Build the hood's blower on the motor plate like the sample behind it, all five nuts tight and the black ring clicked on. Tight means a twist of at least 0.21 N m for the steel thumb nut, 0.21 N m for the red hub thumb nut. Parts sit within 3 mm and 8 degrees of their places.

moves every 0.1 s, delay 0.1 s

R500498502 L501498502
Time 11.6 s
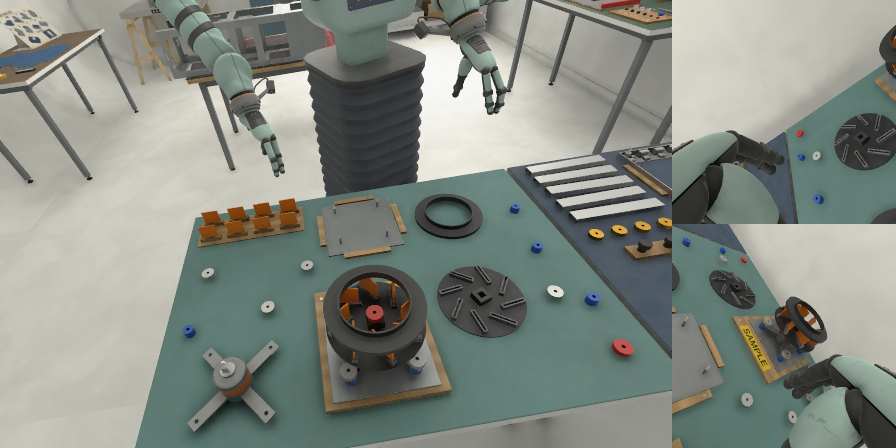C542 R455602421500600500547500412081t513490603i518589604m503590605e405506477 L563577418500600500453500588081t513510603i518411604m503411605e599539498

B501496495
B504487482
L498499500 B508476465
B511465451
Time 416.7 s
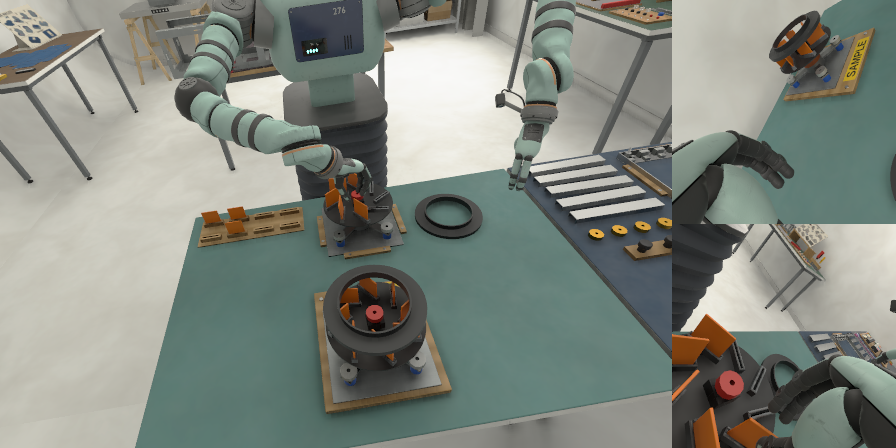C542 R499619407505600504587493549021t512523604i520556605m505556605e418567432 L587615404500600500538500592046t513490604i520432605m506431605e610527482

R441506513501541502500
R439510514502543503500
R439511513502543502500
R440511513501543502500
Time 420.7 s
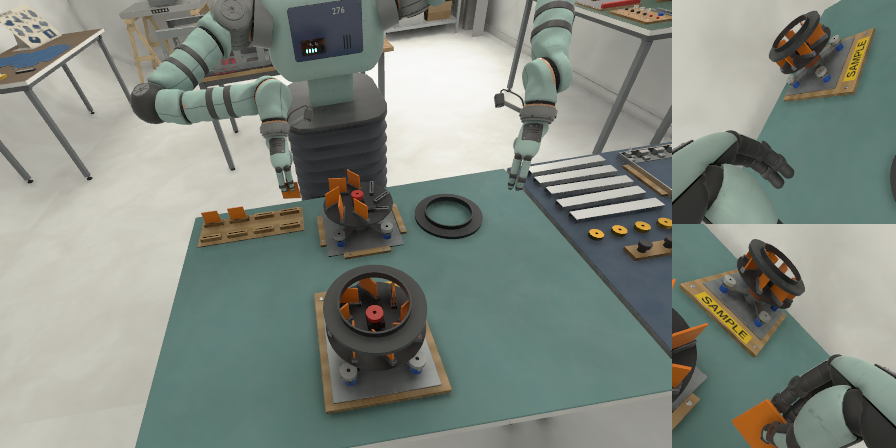C542 R465616416499600501503501400000t513534604i520545605m504544605e390573446 L587615404500600500538500593046t513490604i520432605m506431605e610527482

R554475495499503500500
R554476495500503500500
R554480495500503499500
R553493495499503499500
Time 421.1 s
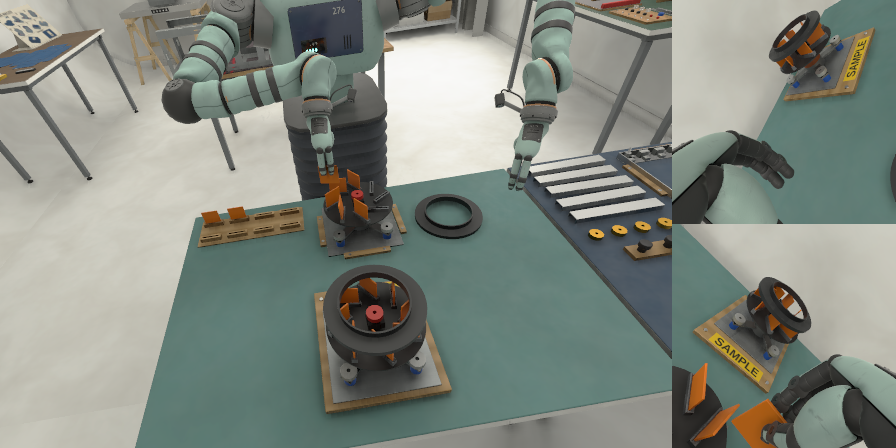C542 R490606414499600501497501400000t513534604i520545605m504544605e416567433 L587615404500600500538500593046t513490604i520432605m506431605e610527482

R549509496499503499500
R536528497500502499500
R521542498500501499500
R509540499499501499500
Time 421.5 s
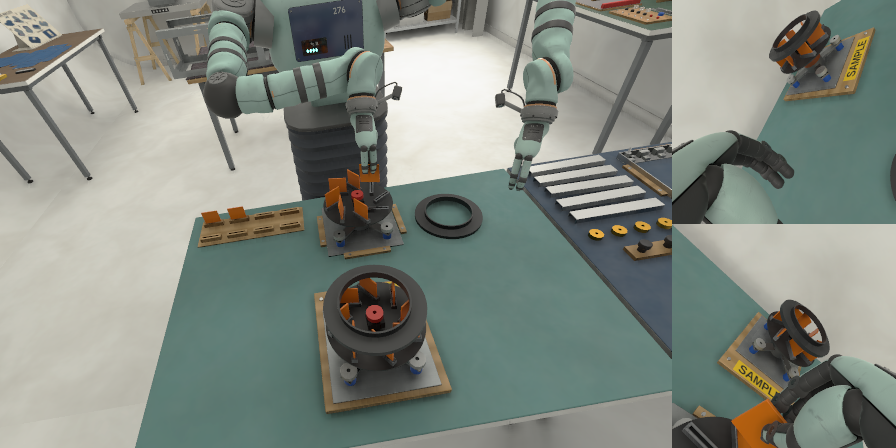C542 R511609412499600501493501400000t513534604i520545605m504544605e438568432 L587615404500600500538500593046t513490604i520432605m506431605e610527482

R501529500
R498516501
hold
R499501501500500500500
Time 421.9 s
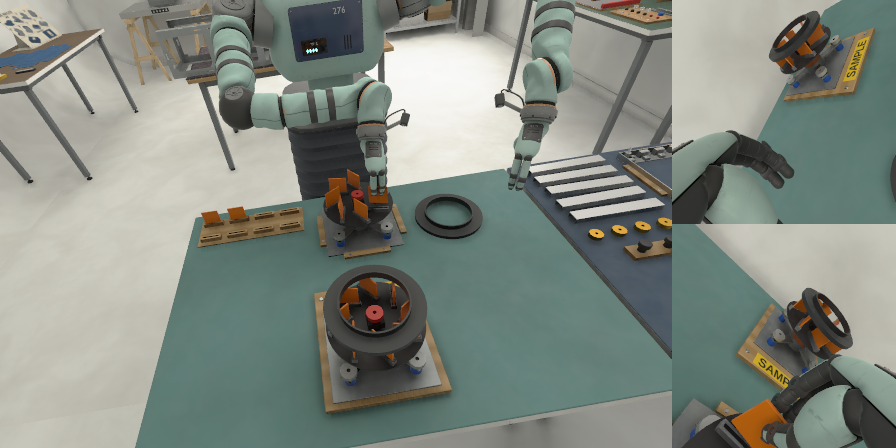C542 R514623412499600500492500400000t513534604i520545605m504544605e441576435 L587615404500600500538500592046t513490604i520432605m506431605e610527482

hold
hold
R498498501
R498498501500499500500
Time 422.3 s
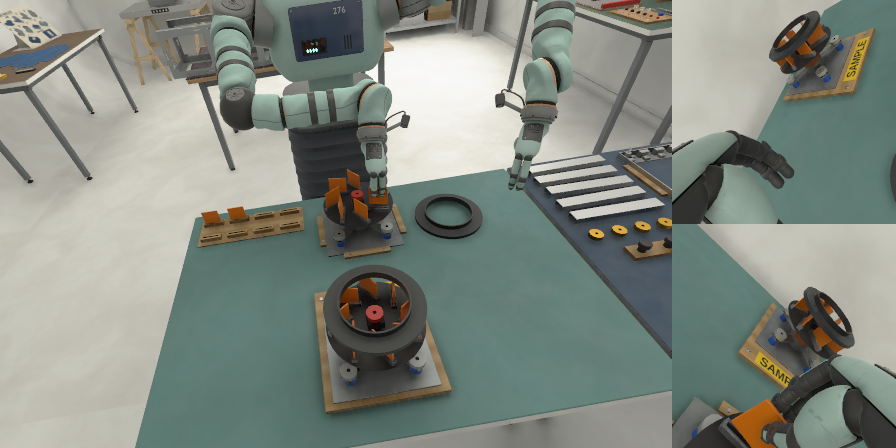C542 R514623412499600501492500400000t513534604i520545605m504544605e441576435 L587615404500600500538500593046t513490604i520432605m506431605e610527482

R499500501497496501500
R499502502494492501500
R499505503494493501500
R499507502496495501500
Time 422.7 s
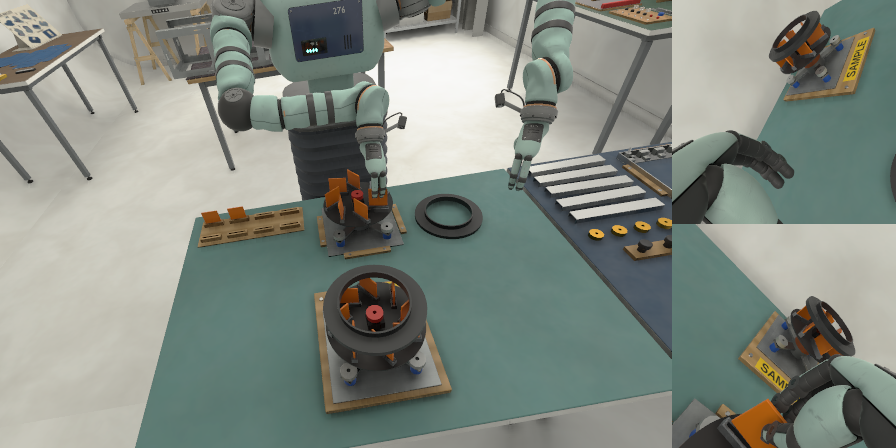C542 R514624412498600495500495400000t513534604i520545605m504544605e440576435 L587615404500600500538500592046t513490604i520432605m506431605e610527482

R499508501
R499508501
R499505501t500513495i498493497m501494497
hold
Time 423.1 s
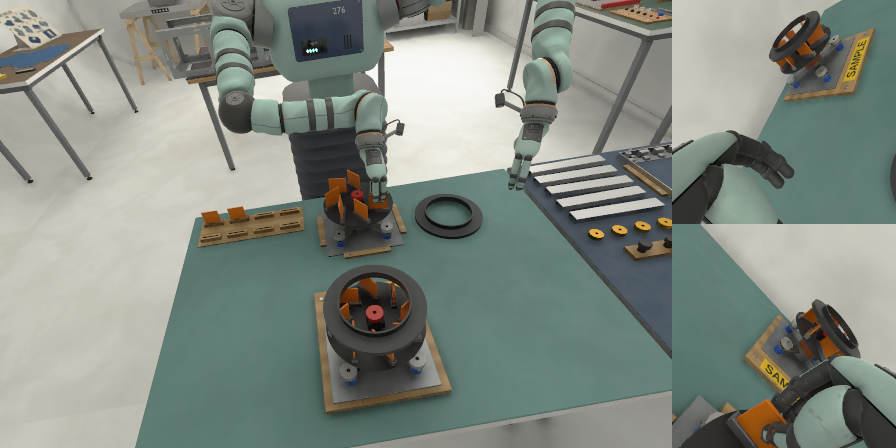C542 R514628412497600492503493400000t513534604i520545605m504544605e439578436 L587615404500600500538500593046t513490604i520432605m506431605e610527482

hold
Rt500510496i499495498m499496498
R499498501500499500500t500503499i500498499m499498499
Rt500499500i500501500m499500500
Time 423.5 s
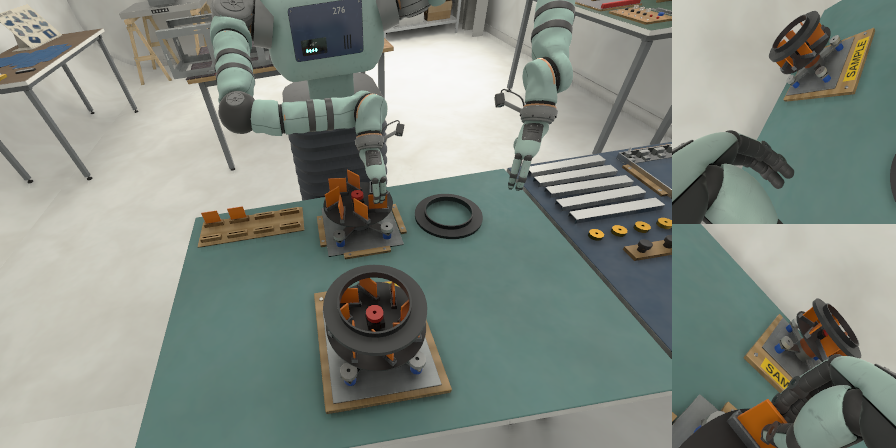C542 R514628412497600493503493400000t513533604i520545605m506544605e439578436 L587615404500600500538500592046t513490604i520432605m506431605e610527482

R499498501500500500500t500499500i500501500m500501500
R499496501t500499500i500502500m500502500
R499493501t500498500i500503500m500503500
R499485501t500495500i500506500m500508500
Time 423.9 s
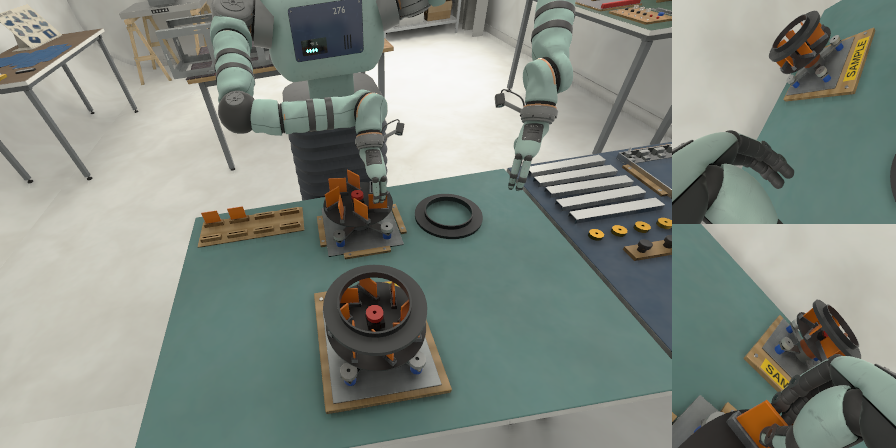C542 R514628412497600493503493400002t513531605i520547605m505546605e439578436 L587615404500600500538500593046t513490604i520432605m506431605e610527482

R497478501500499500500t500491500i500509501m500510500
R491477502500494500500
R482480504500487501500t500495500i500504500
R467487507501475502500
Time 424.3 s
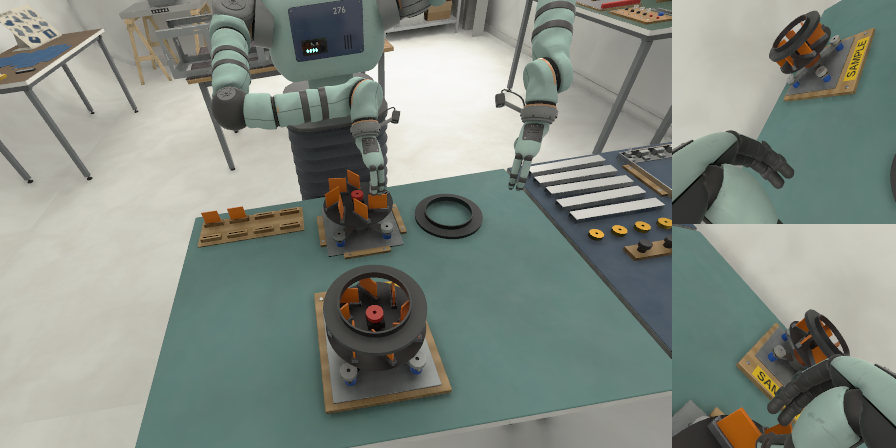C542 R512619412498600492510493401019t513524605i520555606m505555605e437575434 L587615404500600500538500592046t513490604i520432605m506431605e610527482

R454494510502464502500
R445500512503457502500
R441503513503453503500i500501500
R441504514503453503500
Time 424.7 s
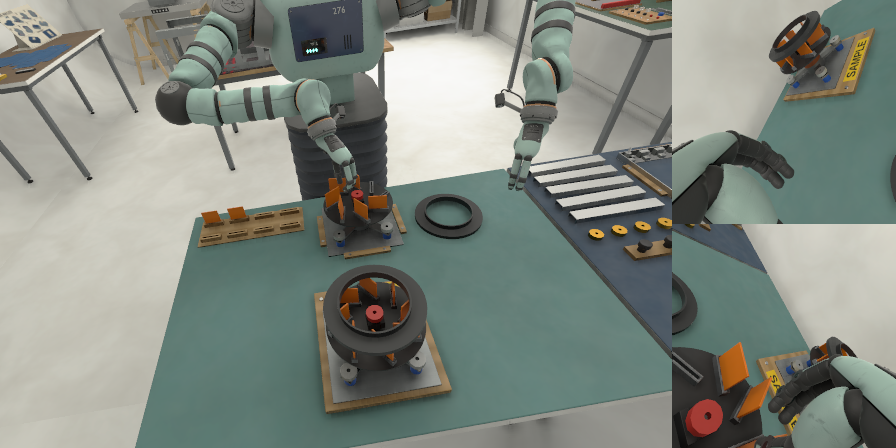C542 R491618416498600494561497421020t513523605i520555605m505556605e408569436 L587615404500600500538500592046t513490604i520432605m506431605e610527482

R443505513503454502500e441460529
R448504511503457501500e460456523
R452502509502462501500
R452503508502463501500e479486520
